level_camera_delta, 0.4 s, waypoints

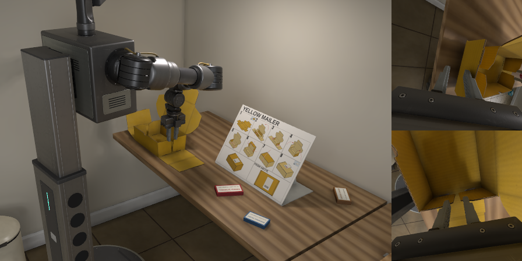R -92 801 1714, -5 100 8, 81 0 59, 28. L -310 802 2003, 48 84 -24, 52 -49 -70, 30. Base. Camera 887, 1 41 91, 100 -3 0

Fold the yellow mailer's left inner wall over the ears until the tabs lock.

R500507498499500500502 L533465455509492487530 B500500500
